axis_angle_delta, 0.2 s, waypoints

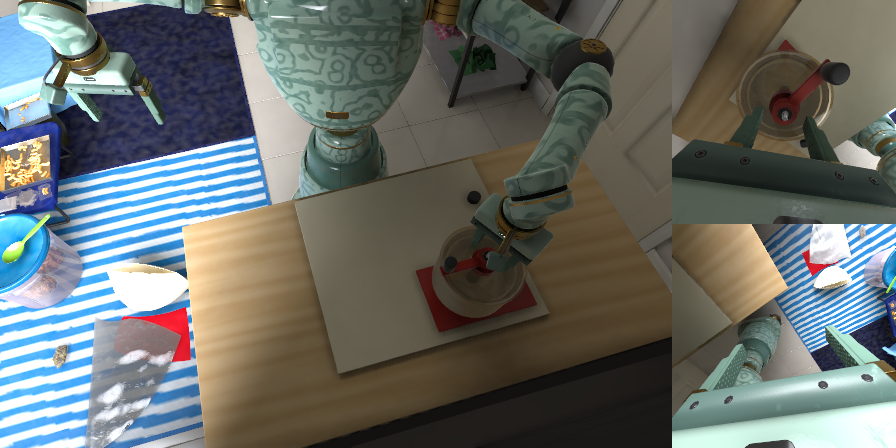R 405 -354 374, 0 0 -100, 0 -100 0, 110. L 574 318 244, -1 1 -100, -66 -75 0, 56. Base. Camera 888 82 940, -45 -6 -89, -8 100 -3

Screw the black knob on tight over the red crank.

right position: 0.0 0.0 0.0
left position: -2.2 1.1 0.5; rotation: -0.01 0.01 1.00 3.4
base: 0.0 0.0 0.0
